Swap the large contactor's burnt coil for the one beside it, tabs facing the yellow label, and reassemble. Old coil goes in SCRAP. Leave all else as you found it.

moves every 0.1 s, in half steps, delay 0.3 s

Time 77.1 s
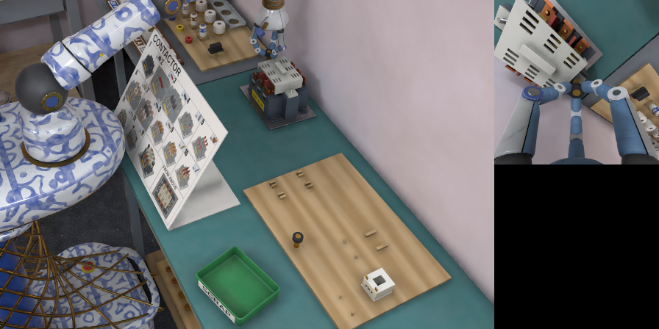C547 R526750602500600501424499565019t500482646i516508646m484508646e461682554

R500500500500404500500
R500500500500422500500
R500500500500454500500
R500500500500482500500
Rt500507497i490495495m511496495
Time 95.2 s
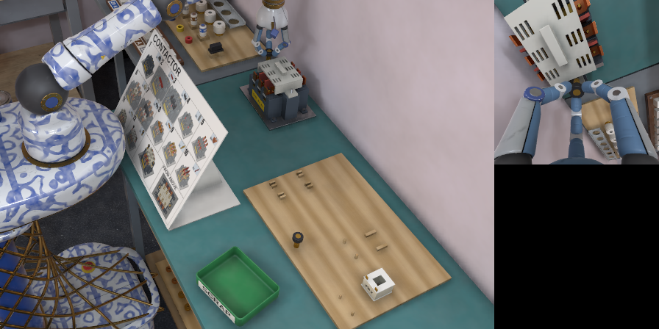C547 R526749602500600501404500529019t500483647i515509646m484509646e461682553

R498500499500454500500
R500500500
R500500500500498500500t500511494i488492493m514493493
Rt500509496i490494495m511494495
R500500500500502500500t500507497i492495496m508495496
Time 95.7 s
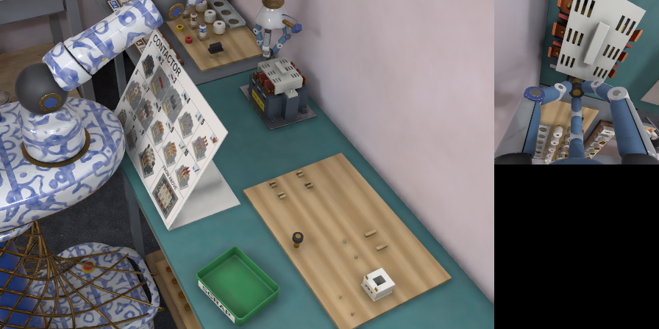C547 R526749602500600501404500473019t500483647i515509646m484509646e462682552

R500500500500516500500t500502499i497498499m503498499
R500500500500532500500t500499500i500501500m499500500
R500500500500552500500t500499500i500501500
R500500500500570500500t500499500i501501500m499501500
R500500500500590500500t500498500i502501500m498501500
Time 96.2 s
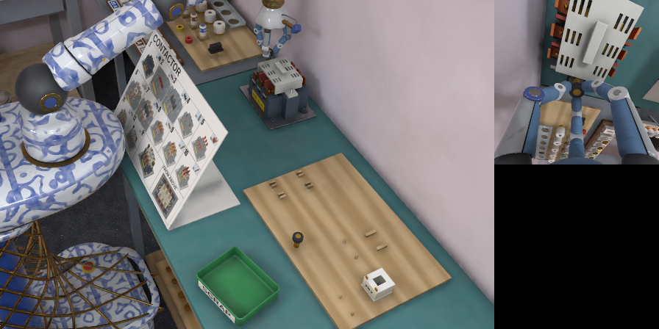C547 R526749602500600501401500484022t500481647i517509647m484509647e462682552

R500500500501606498500t500498500m498501500
R500500500501614498500
R500498500500614500500t500498500
R501498498502614501500
R500500500502614501500i501501500
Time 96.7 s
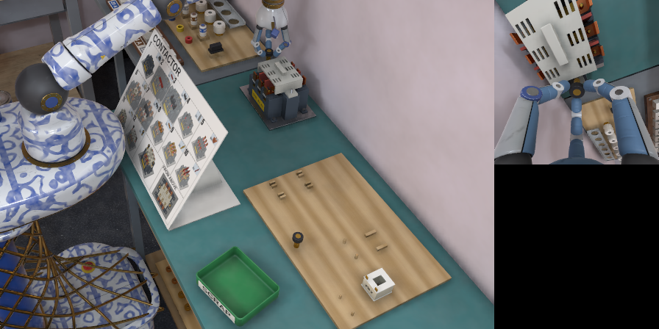C547 R526749602501600501423500563027t500479647i519510647m481511647e461682554

R498500499500614500500
R500500500500616500500
R500500500500616500500e488502512
R500498500502614501500
R500498500503614499500
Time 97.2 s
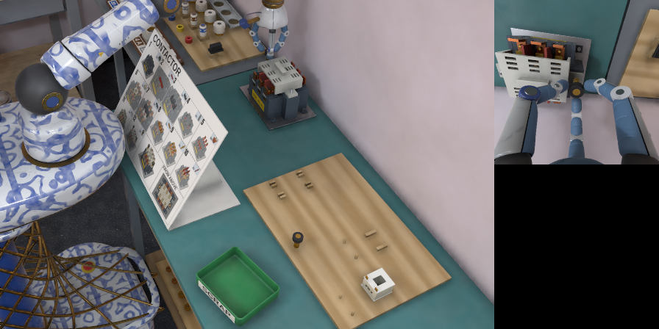C547 R526749602500600500517500599029t500477647i520511647m481511647e459682556

R501500498501614498500
R501498498500614500500
R500500500502614501500
R500500500502616501500
R498498499500616500500
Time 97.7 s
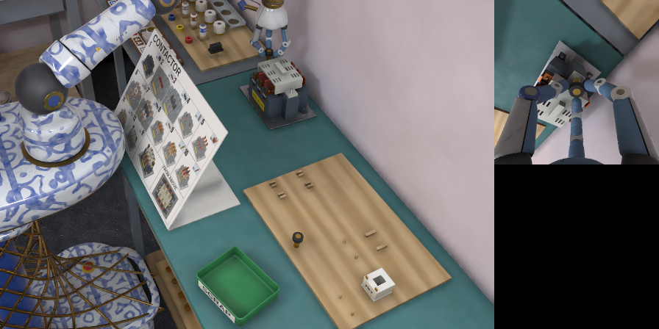C547 R526749602500600500594500534029t500477647i520511647m481511647e458682558

R500498500500614500500
R500500500501612498500
R500500500501598498500
R500498500501578498500
R500500500500546500500
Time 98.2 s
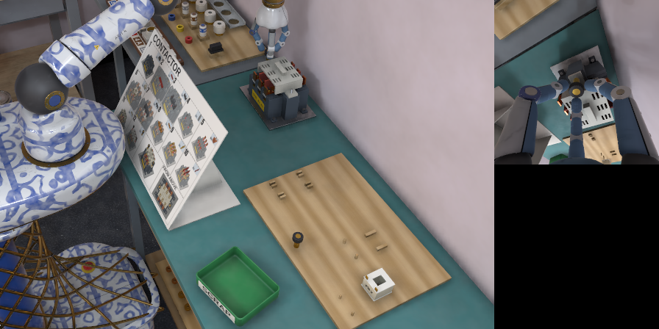C547 R526749602500600500576500435029t500477647i520511647m481511647e456683560

R500500500
R500500500500502500500
hold
hold
R500500500500492500500t500503500i497499500m503499500
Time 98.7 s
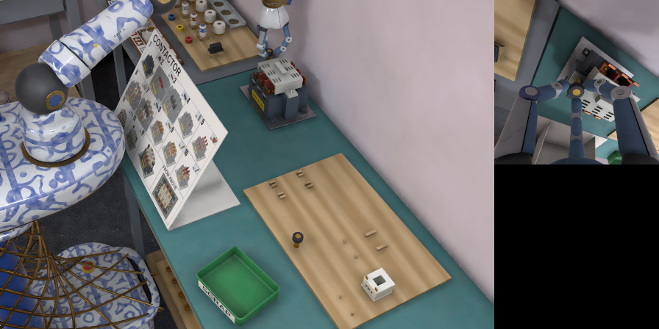C547 R526749602500600500547500412029t500477647i520511647m481511647e456684561

R500500500500482500500t500506500i496497500m505497500
R500498500500470500500i496497500
R501498498500456500500t500506500i495497500m505497500
R501500498500436500500t500504498i496498498m505497497
R500500500500418500500t500508495i490494494m511494493
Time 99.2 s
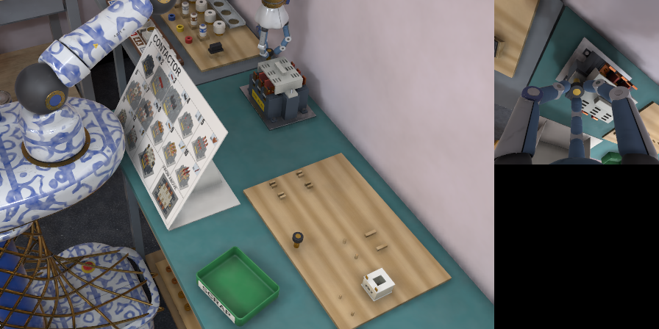C547 R526749602500600500557500418022t500481647i517510647m484509647e456683561

R500500500499404502500t500513493i485490491m518491490
R500498500499396502500t500514493i486488491m519493490
R500498500500390500500t500513494i489486492m520496491
R500498500500388500500i491483492m520500491
R500496500498390499500i493480492m521504492e501500498
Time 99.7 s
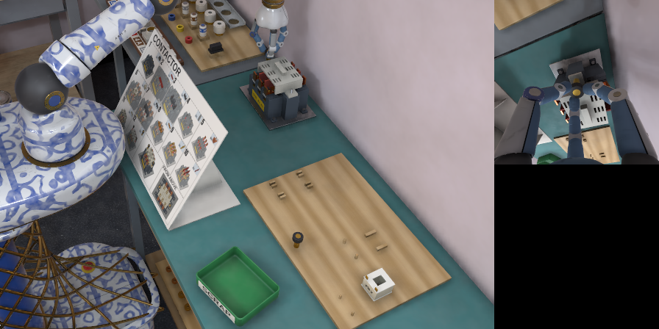C547 R526749602500600501598500481019t500483646i512513646m483503646e457683559

R498498504498390499500i494477492m519506493
R498498506500388500500i495475492m516508495
R495498507499388502500
R491498507499388502500t499514493i497475492m511507497
R487498505499388502500
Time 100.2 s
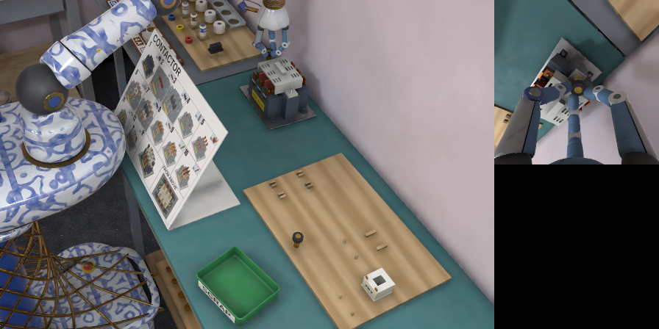C547 R528749601501600500569499573015t500483646i507517645m489502643e459682557

R488498504499388502500t500512494i497484494m510494494
R488496502499388502500
R489498500499388502500i503487499
R492496499499388502500t500513494i507489502m514496493
R490496498499390502500
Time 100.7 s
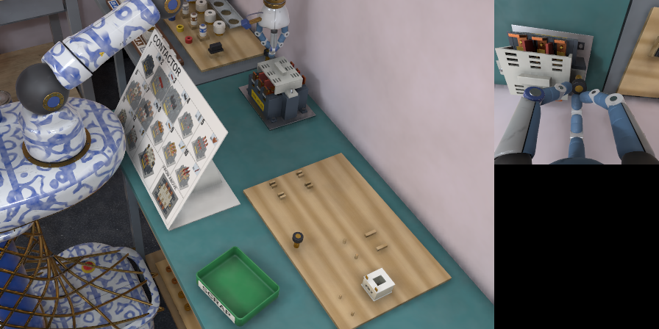C547 R527749603501600501474500597011t500484646i497513639m489503644e460683555

R492494494497390501500t500511495i509489503m514500494
R494494493498390499500t500510496i508488502m510499496
R498494490498392499500i507487501
R498494488497402501500i503488499
R499494487497420501500t500509496i503488499m511498495
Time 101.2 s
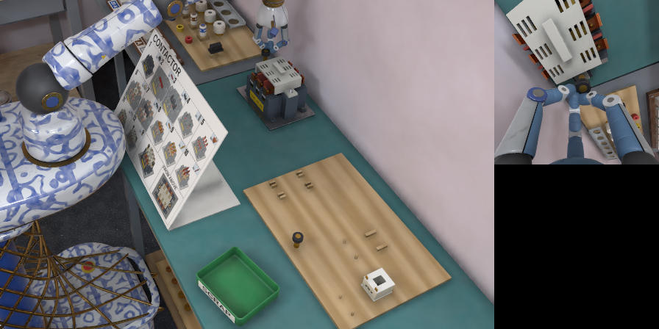C547 R526749604501600501404500529003t500491644i495511639m493500642e461682554

R500494489500454500500m512499495
R502500496500484500500i501489498
Rt500499502i512496507m499506504
Rt500502502i510495507m501505504
R501500498500500500500
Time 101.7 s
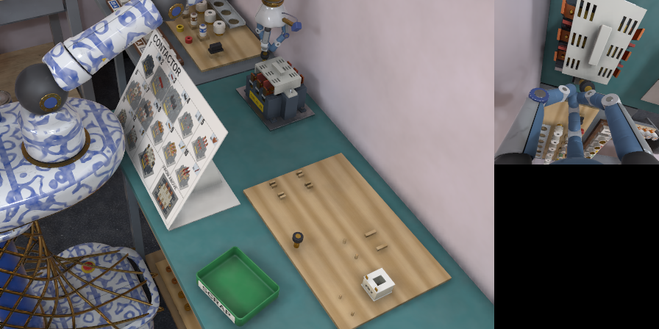C547 R526748603500600501404501472002t500490645i496509640m493498643e462682552

Rt500506499i508494505m505503501
Ri508495503m505502499
Rt500509495i502492498m512498494
Rt500514492i496489494m518494489
Rt500510495i500492498m513497493
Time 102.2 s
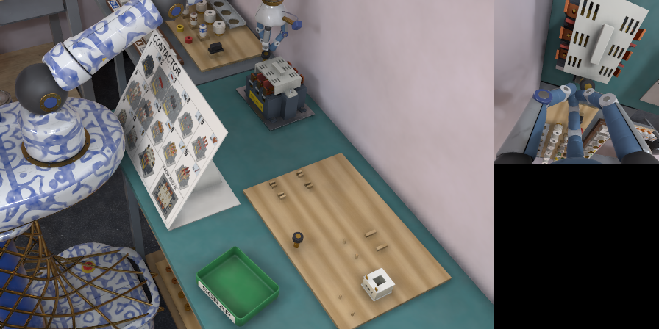C547 R526747603501600501404501472001t500491648i498507643m490500648e462682552

Rt500504498i506496502m506501497
Rt500503498i507496502m506502498
R501498498
R500492496
R499486497
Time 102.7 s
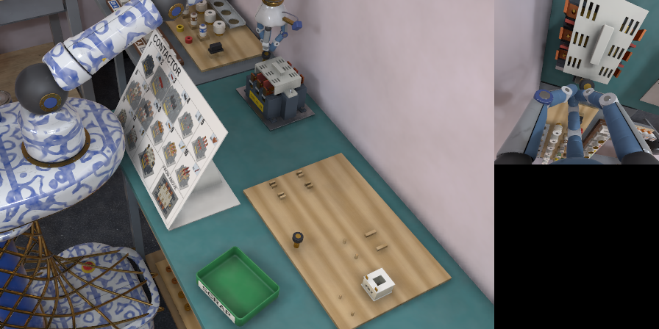C547 R526747603501600501404501472000t500492647i498506642m490499647e462682552

R500484500
hold
R500496500
hold
hold
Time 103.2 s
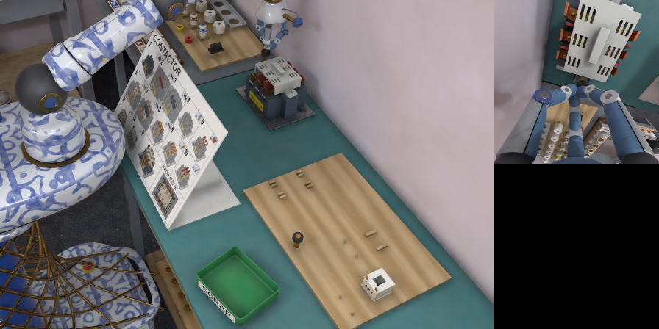C547 R526745603501600501404501472000t500492646i503505644m491501647e462682552

hold
R498500499500504500500m505499497
R498500499500528500500t500501499i504498501m503500498
R496498498500556500500t500493500i511503502m495505500
R494498498500578500500t500485500i518507502m487509500
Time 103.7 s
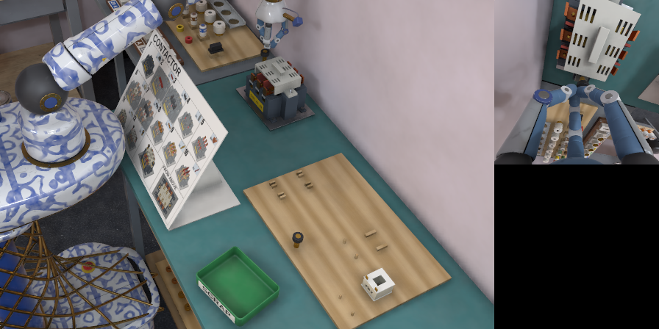C547 R526744603501600501404501473000t500492646i503505644m491501647e462682552

R493498497500590500500t500484500i517508501m486510500
R493498497500594500500i511506501
R493498497500596500500m496504500
R494498498500596500500i501501500
R493498497500594500500
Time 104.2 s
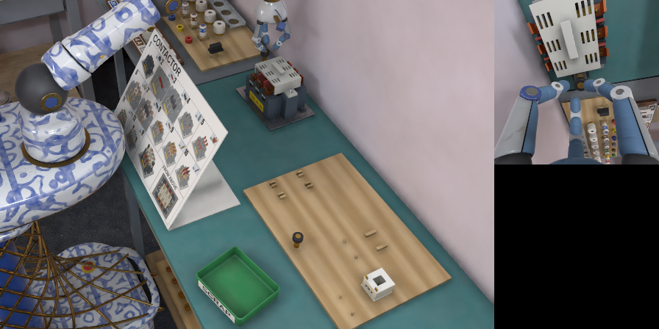C547 R525744602500600500409500541033t500476646i522512646m478511646e460679553

R494498498500584500500i499500500
R494498498500568500500
R496500498500540500500m501500500
R500500500500516500500i499500500
R500498500
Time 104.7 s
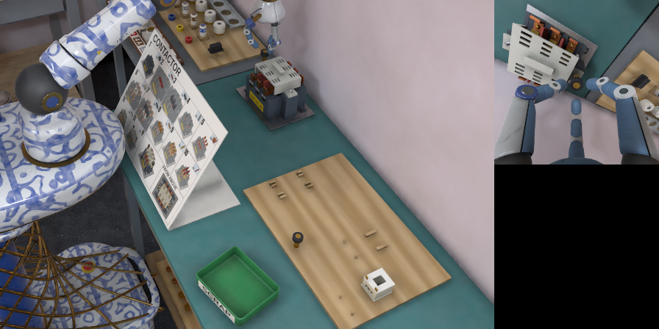C547 R523744602500600500465500594035t500474646i523513646m477512646e458676554

hold
R500502500t500501500m501500500
R502514501t500503499i496498499m504498499
R502524501t500501500i499500500m501500500
R500526500t500504499i495497498m505497498
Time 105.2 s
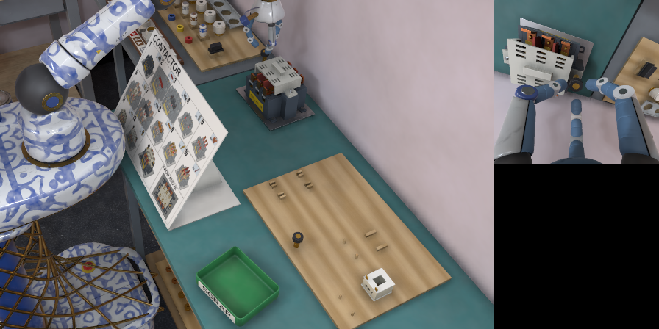C547 R523744602500600500472500596034t500475646i522513646m478512646e457676554

R500522500t500499501i501501501m499501501
R500512500m498501501
R501504498
hold
hold
